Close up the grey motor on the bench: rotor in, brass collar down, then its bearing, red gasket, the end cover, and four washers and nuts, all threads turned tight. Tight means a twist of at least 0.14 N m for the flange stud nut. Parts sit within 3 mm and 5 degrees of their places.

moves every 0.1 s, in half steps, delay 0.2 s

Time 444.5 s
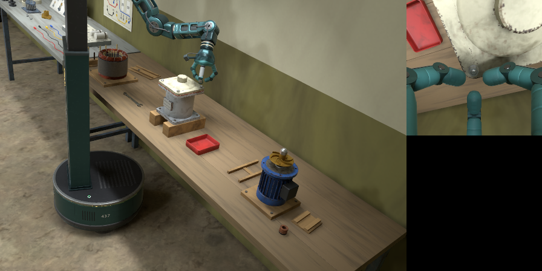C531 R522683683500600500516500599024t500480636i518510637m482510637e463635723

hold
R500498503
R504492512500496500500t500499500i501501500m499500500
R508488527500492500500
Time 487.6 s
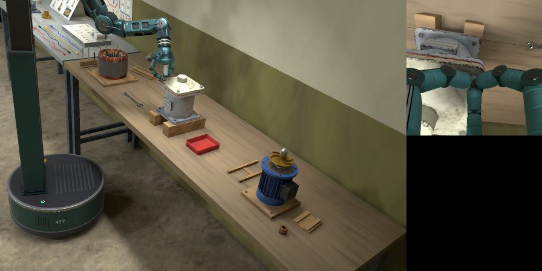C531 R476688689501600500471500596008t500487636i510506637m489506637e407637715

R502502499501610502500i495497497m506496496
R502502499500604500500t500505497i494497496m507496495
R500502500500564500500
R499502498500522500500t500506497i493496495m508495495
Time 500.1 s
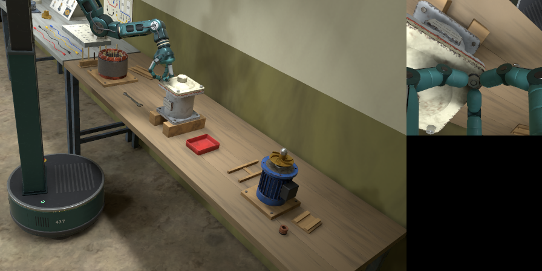C531 R476689689500600500425500566018t500483636i515508636m485509637e399642713

hold
hold
R498500501501504502500t500502500i498499500m502499499
R498500501501512502500t500505500i496498500m505497499
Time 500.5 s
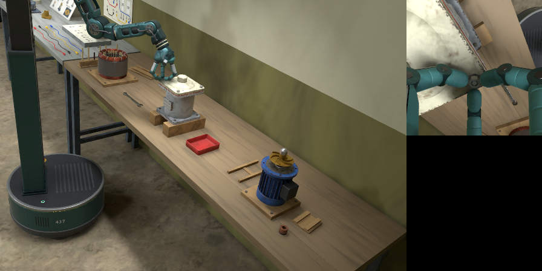C531 R476689689501600499408501539018t500483636i515508636m485509637e396643712

R498502501500550500500m504497500
R498502501500588500500t500504500i496498500m504498500
R500500500500606500500t500499500i496498500m504498500
R500502500500610500500t500502499i497498498m503498498
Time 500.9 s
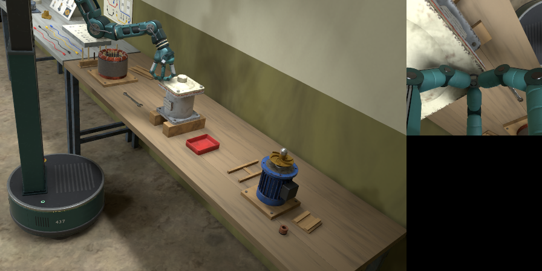C531 R476689689500600500416500554011t500486636i512507636m488507636e397643713

R500502500500612500500t500503498i497498497m504497497
R500502500500612500500m504498496
R500502500501612502500
R500502500501610502500
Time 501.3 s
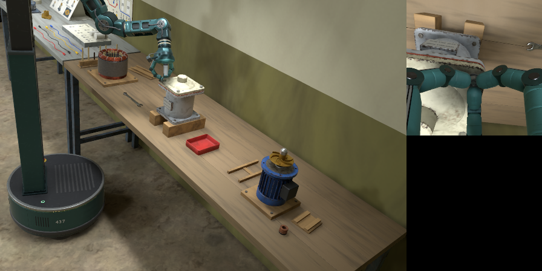C531 R476689689501600500481500598009t500486636i510506636m489506637e407637715

R500502500500608500500
R500502500500602500500m505497497
R500500500500566500500t500503498i496498498m506496496
hold
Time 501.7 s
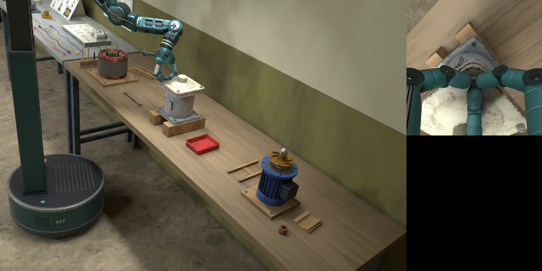C531 R476689689501600500560500580009t500487636i511506636m489506636e421623713

R500502500500504500500t500504498i495497497m507496495
Ri494496496
Rt500505497i493496495m508495494
Rt500504498i494497496m507496495
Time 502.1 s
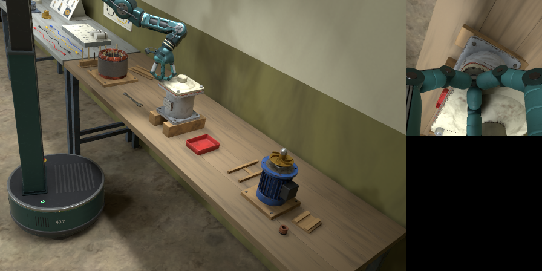C531 R476689689501600500581500559009t500487636i511506636m489506636e427616710

R500502500501498502500t500501499i498499498m503498498
R497500500500490500500t500499500i501500500m499500500
R500500500500454500500t500498500i501501500m499501500
R498502501500414500500t500497500i502501500m498501500
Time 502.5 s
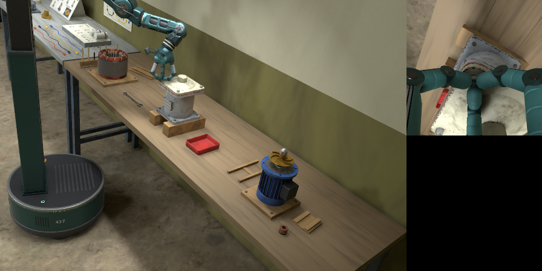C531 R476689689500600500580500560009t500487636i511506636m489506636e427615710

R498500501500394500500t500497500i503502500m497502500
R498500501499390498500
R500500500499390498500m498501500
R499500498499390498500
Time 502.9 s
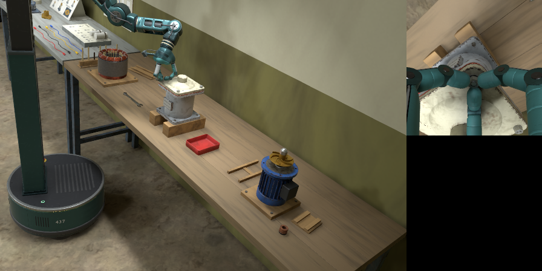C531 R476689689500600501538499592013t500485636i512507636m487507636e417628714

R499500498500388500500t500499501i501501501
R497500500498388501500
R499500498499390498500
R499500498499396498500
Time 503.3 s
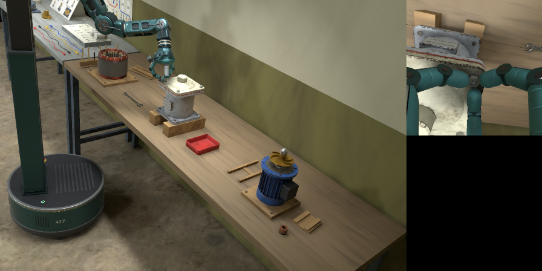C531 R476689689500600501457499590016t500484636i514508636m486508636e404639715

R499500498499432498500
R502500499499474498500
hold
hold
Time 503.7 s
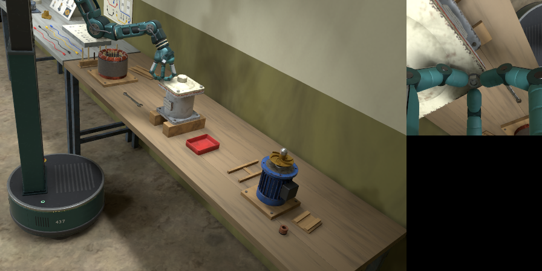C531 R476689689501600500409501542017t500483637i515509636m486508636e397643712

R497500500501502502500t500503500i498499500m502499500
R497500500501512502500t500505500i496498500m504498500
R500500500500550500500t500505500i496497500
R500502500500588500500t500505500i496497500m504498500
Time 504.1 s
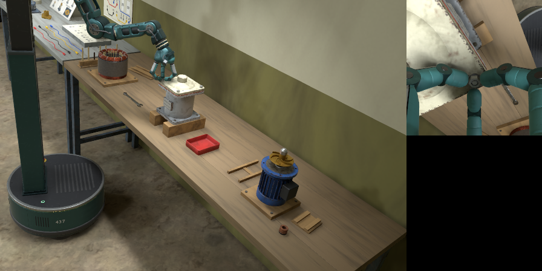C531 R476689689501600500408501540017t500483637i515508637m486508636e396643712

R498502501501606502500t500499500i496497500m502499500
R498502501501610502500t500502498i497498498m504498498
R500504503500612500500t500503497i496498496m505497496
R501504502498612501500
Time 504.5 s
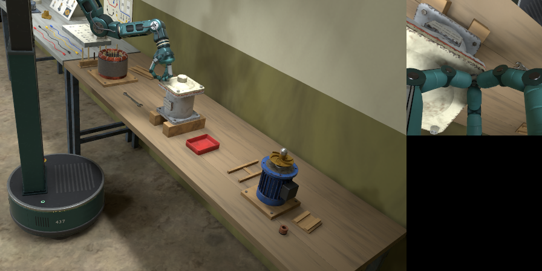C531 R476689689501600501443500582009t500487637i511506637m488507637e401641714

R500502500501610502500
R500502500501610502500t500504498
R500502500501610502500i495497497m506496496
R500502500500602500500i495497496m507496495
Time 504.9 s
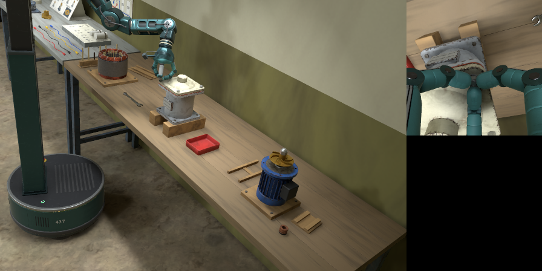C531 R476689689501600500522499597009t500487636i511506636m489507636e414631715

R500500500500566500500t500505498i494496496
Rt500505497i493496495m508495494
R500502500500504500500
R500502500500500500500t500506496i492495494m509494493
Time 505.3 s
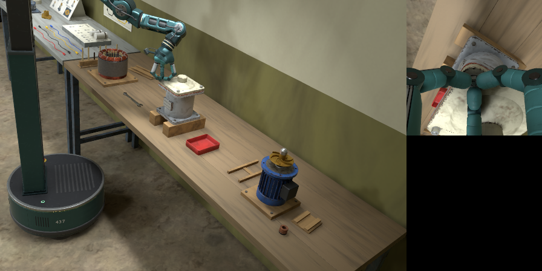C531 R476689689501600500579499561009t500487636i511506636m489507636e426617711

Rt500507496i491495493m510494492
hold
Rt500506496i492495494m509494493
R500500500500498500500t500502499i497498498m504498498
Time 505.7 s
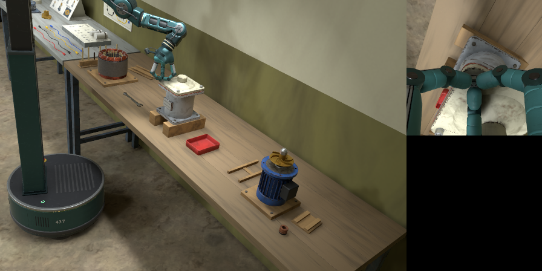C531 R476689689501600500581499559009t500487636i511506636m489507636e427616710

R500500500500490500500t500499500i501500500m499500500
R500502500500454500500t500498500i501501500m499501500
R500502500500414500500t500497500i502501500m498501500
R498500501499394498500t500497500i503502500m497502500
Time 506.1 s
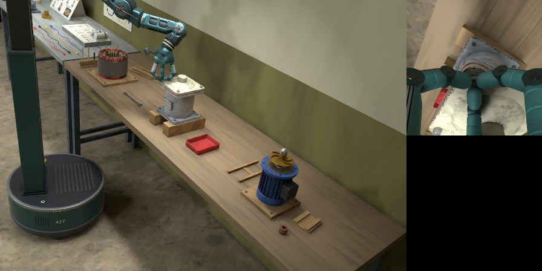C531 R476689689501600500576499565009t500487636i511506636m489506636e426617710

R498500501499390498500t500497500
R498500501497390500500i502501500m498501500
R499500498497390500500
R499500498500390500500i501501500
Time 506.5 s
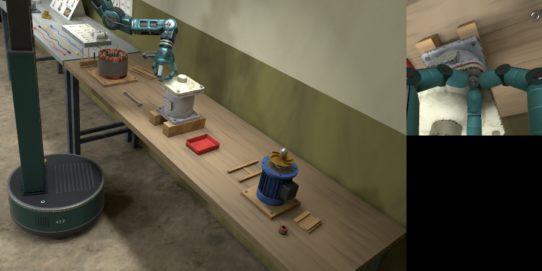C531 R476689689501600501508499600016t500483636i514508636m486508636e413632715

R499500498500390500500
R499500498499390498500
R499500498499394498500
R499500498499430498500
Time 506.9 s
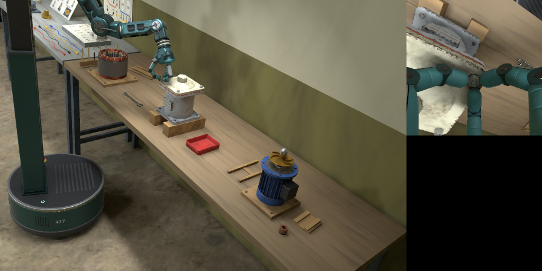C531 R476689689500600500432500574018t500483636i515508636m485508636e401641714

hold
R500500500500496500500
R500500500
Rt500502500i499499500m502499500
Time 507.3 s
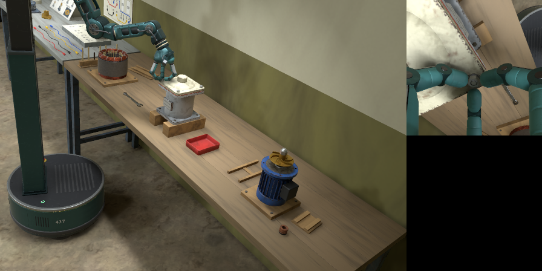C531 R476689689501600500408501540018t500483636i515509636m485508636e396643712

R500500500500502500500t500505500i496498500m504498500
R500500500500508500500
R498502501501544502500t500504500i496498500m504497500
R498502501501586502500t500504500i496498500m504497500
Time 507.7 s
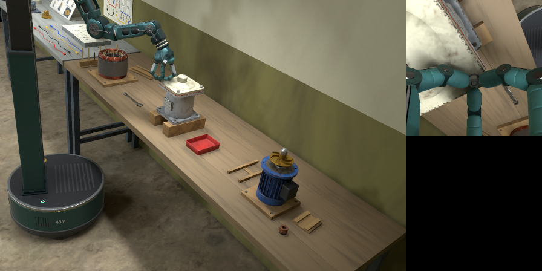C531 R476689689501600500409501541013t500486636i513507636m487507637e396643712

R498502501501606502500t500499500i499499500m501500500
R498502501500610500500t500503498i496498497m505497496
R498504501498612501500
R500502500500612503500t500504498i496497497
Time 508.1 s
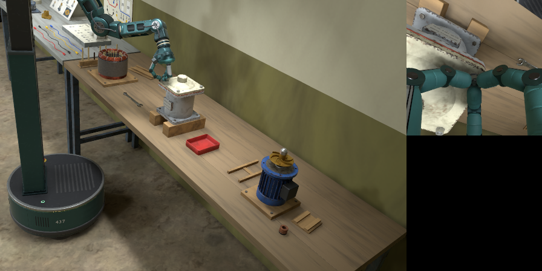C531 R476689689501600501450500587009t500487637i511506637m489506637e401641714

R500502500501612502500t500505498i495497497m506496496
R500502500500610500500t500505497i494497496m507496495
R500502500500608500500
R500502500500604500500t500506497i493496495m508495494
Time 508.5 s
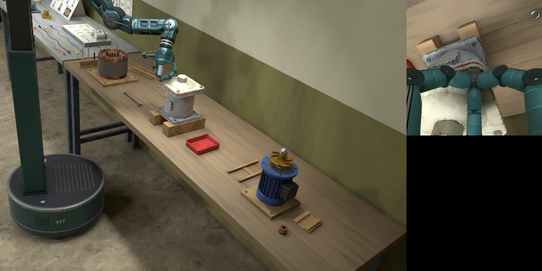C531 R476689689501600500531500595009t500487636i511506636m489506637e414631715

R500502500500570500500
R500502500501528502500t500507496i492495494m510494493
hold
Rt500507495i490494493m511493492
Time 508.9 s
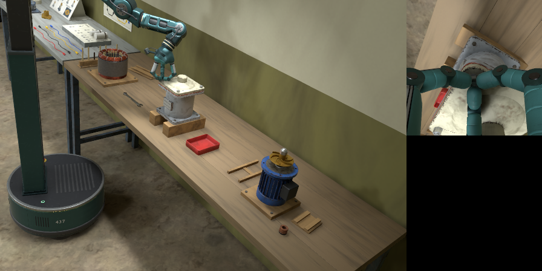C531 R476689689500600499580500560009t500487636i511506636m489506637e426617711

Rt500507496i491495494m510494493
Rt500503498i496498497m504497497
R498502501500494500500t500499500i501500500m499500500
R500502500499458498500
R500502500500416497500t500497500i502501500m498501500
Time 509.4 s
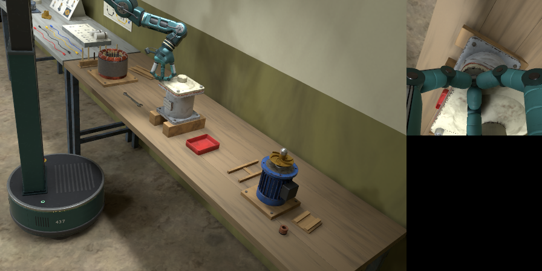C531 R476689689500600500580500559009t500487636i511506636m489506637e427615710

R498500501500394500500t500497500i503502500m497502500
R498500501498388501500t500496500i504502500m497502500
R500500500499388498500t500498500m497502500
R499500498499388498500
